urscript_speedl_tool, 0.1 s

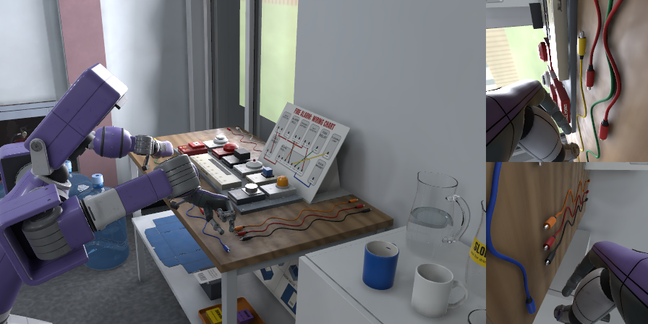R -46 696 1244, 38 51 -77, 90 0 44, 6, tips 15 31 124, 15 61 125, 6 44 74, -10 40 66. L -344 696 1862, -37 51 78, -91 -1 -42, 6, tips 15 -32 124, 15 -62 126, 6 -44 75, -10 -40 66. Base. Camera 1552, 0 36 93, 100 -1 0

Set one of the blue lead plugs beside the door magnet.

speedl(in_tool([0.028, 0.001, 0.020, 0.00, -0.03, -0.05]), a=5) # right
rq_move(237) # right
set_thumb([0.000, 0.000, 0.000]) # right
set_index([0.000, 0.000, 0.000]) # right
set_middle([0.000, 0.000, 0.000]) # right
set_ring([0.000, 0.000, 0.000]) # right
speedl(in_tool([0.029, -0.002, 0.017, -0.01, -0.06, -0.02]), a=5) # left
rq_move(240) # left
set_thumb([0.000, 0.000, 0.000]) # left
set_index([0.000, 0.000, 0.000]) # left
set_middle([0.000, 0.000, 0.000]) # left
set_ring([0.000, 0.000, 0.000]) # left
set_base([0.000, 0.000, 0.00])
